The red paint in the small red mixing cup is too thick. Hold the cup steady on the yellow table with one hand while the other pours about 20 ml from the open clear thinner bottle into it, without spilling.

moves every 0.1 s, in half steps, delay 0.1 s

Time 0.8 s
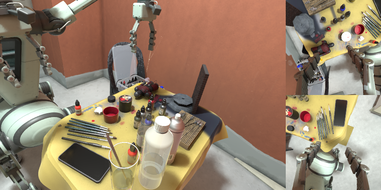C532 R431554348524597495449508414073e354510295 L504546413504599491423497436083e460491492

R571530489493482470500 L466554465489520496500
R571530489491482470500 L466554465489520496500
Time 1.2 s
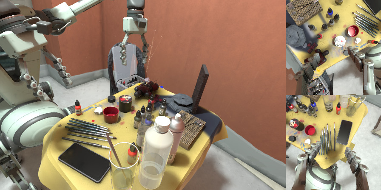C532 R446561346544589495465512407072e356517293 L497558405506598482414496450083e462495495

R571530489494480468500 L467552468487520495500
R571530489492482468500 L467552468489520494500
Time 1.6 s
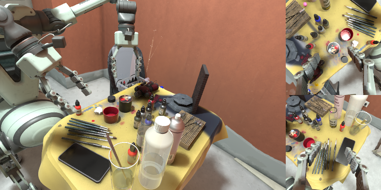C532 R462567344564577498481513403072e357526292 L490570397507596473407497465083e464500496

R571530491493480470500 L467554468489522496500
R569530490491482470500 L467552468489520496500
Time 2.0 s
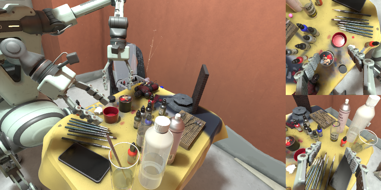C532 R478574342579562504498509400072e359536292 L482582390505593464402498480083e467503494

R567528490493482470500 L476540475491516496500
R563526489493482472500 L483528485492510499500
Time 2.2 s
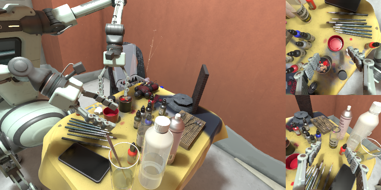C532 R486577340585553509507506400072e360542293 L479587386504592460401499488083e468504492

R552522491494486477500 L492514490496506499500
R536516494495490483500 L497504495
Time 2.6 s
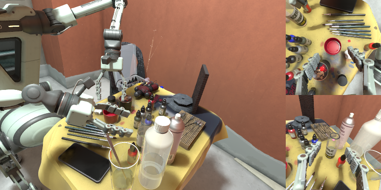C532 R496582339590540516517500401072e363550295 L477590385503591458400500492083e469505490

R502500498500500498500
hold
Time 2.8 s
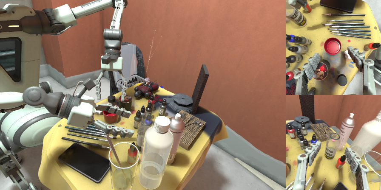C532 R497582339591539516518500402072e363550295 L477590385503591458400500492083e469505490

hold
R504502503 L500506498
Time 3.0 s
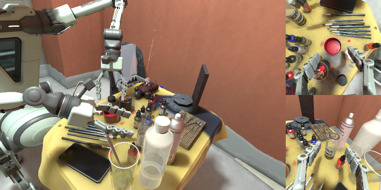C532 R497582339591539516517500401072e363551295 L477590385503591458400500492083e469505490

R511506504 L501514494
R524512504 L502526490
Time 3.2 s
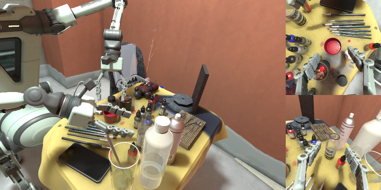C532 R497582339591539516517500401072e364551296 L477591384503591458400500492083e469505490

R536518505 L503536484
R539518507 L503540482e516508470
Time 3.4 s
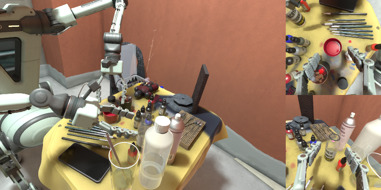C532 R501584340591539516517500401072e366551297 L477594383503591458400500492083e470505488

R537516507 L503538484
R533514506 L503532484
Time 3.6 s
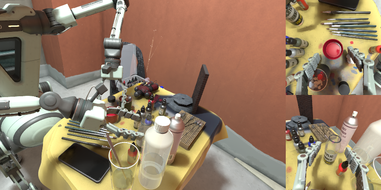C532 R505586341591539516517500402072e370552299 L478599381503591458400499492083e472506484

R529514505 L503528486
R522512502 L500524490
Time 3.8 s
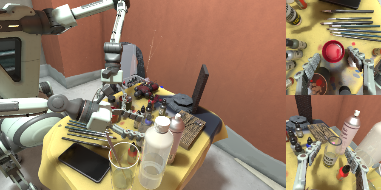C532 R509587341591539516517500402072e373552301 L478602379503591458400499492083e474506481

R514506501 L499516494
R508502501 L501506496
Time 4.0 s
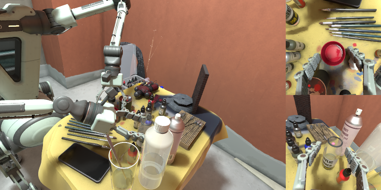C532 R511588341591539516517500401072e376552303 L478605378503591458400499492083e475507478

hold
hold
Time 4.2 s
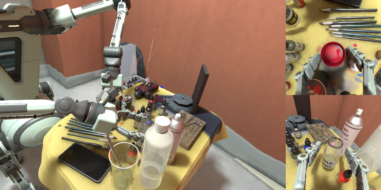C532 R512589342591539516517500401072e377552304 L478605378503591458400500491083e475507477

R500500500500500500469 L500500500500500500475
hold
hold
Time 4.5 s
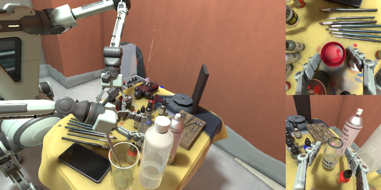C532 R512589342591539516517500401072e377552304 L478605378503591458400500491083e475507477

hold
hold
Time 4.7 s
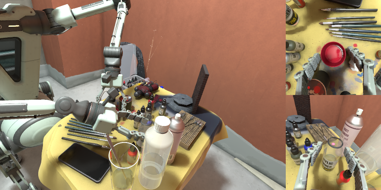C532 R512589342591539516517500401061e377552304 L478605378503591458400500491083e475507477

hold
hold
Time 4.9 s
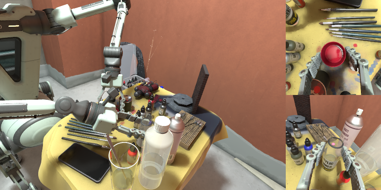C532 R512589342591539516517500401049e377552304 L478605378503591458400500491064e475507477

hold
hold
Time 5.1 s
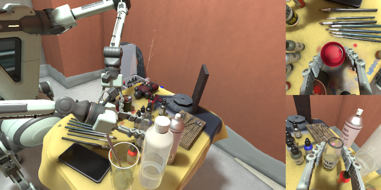C532 R512589342591539516517500401049e377552304 L478605378503591458400500491062e475507477

R500496500500500500490 L500500500500500500494
R498488500
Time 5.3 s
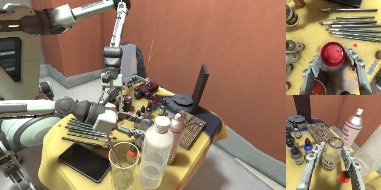C532 R512589342591539516517500401049e377552304 L478605378503591458400500491062e475507477

R491478504496500501500
R480472510487498502500
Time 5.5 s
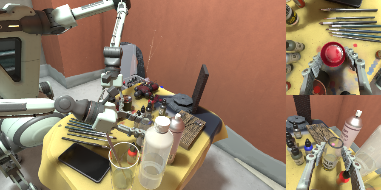C532 R511587342590540516517500401049e377552303 L478605378503591458400500492062e475507477

R468474518479496502500
R458482527473494503500
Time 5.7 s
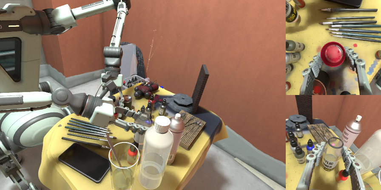C532 R508584343590541514518494402049e376550302 L478605378503591458400500492062e475507477

R460490529467494504500
R464498530464494506500
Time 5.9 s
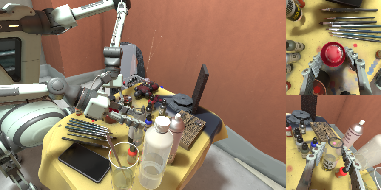C532 R504582346589544511520483404049e374547301 L478605378503591458400500492062e475507477

R468504531464494506500
R470506529466494506500
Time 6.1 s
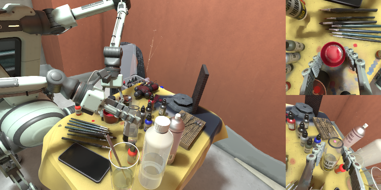C532 R501582349588546507522473406049e374545300 L478605378503591458400500491062e475507477

R473508527464494506500
R475510526464494506500
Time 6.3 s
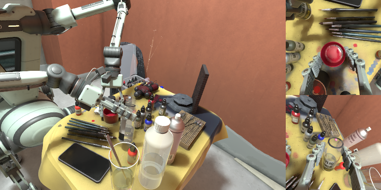C532 R496583353587549502525458413049e375542301 L478605378503591458400500491062e475507477

R475510526464494506500
R475512524464494506500
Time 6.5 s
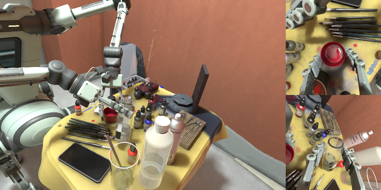C532 R494584355586550497528447420049e377540302 L478605378503591458400500491062e475507477

R474514520464494506500
R474516518466494506500
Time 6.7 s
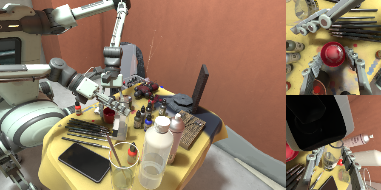C532 R491586358585551492531437429049e379537304 L478605378503591458400500491062e475507477

R477514516467494504500
R477514514467494504500e524466523
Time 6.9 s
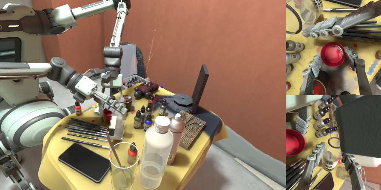C532 R488587360585551487534429438049e381535305 L478605378503591458400500491062e475507477

R478516510469494504500e525450527
R480514509473496505500e524456527
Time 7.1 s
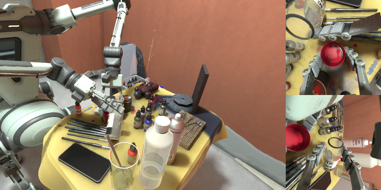C532 R485589361585550482536422449049e384531308 L478605378503591458400500491062e475507477

R479514506475496505500
R479514504475496505500e520472526
